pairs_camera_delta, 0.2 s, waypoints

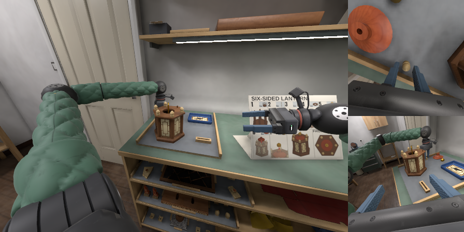R 268 17 430, -86 5 50, 45 -38 81, 110. L -93 -5 873, 0 90 43, 3 43 -90, 33. Base. Camera 419, 0 -90 -43

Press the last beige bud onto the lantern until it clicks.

R: position x=+0 y=+0 z=+0 | L: position x=-1 y=+11 z=+5 rotation rx=+0.1 ry=+0.0 rz=+0.0 | base forward=+0 left=+0 turn_left=+0.0
